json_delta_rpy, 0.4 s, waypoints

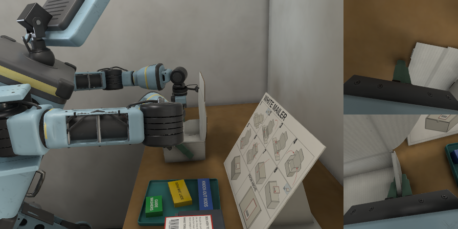R 544 -63 28, 59 -17 -79, -29 -96 -1, 8. L 638 306 12, 0 0 -100, -29 -96 0, 0. Base. Camera 271 -930 497, 24 91 -33, 96 -28 -9

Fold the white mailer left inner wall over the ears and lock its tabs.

{"right": {"position": {"x": -1.0, "y": -3.7, "z": -14.0}, "rotation": {"roll": -0.9, "pitch": -1.1, "yaw": -0.3}, "grip": 0.00}, "left": {"position": {"x": 0.8, "y": -4.4, "z": 0.0}, "rotation": {"roll": 0.1, "pitch": 0.1, "yaw": 0.0}}, "base": {"forward": 0.0, "left": 0.1, "turn_left": 0.0}}
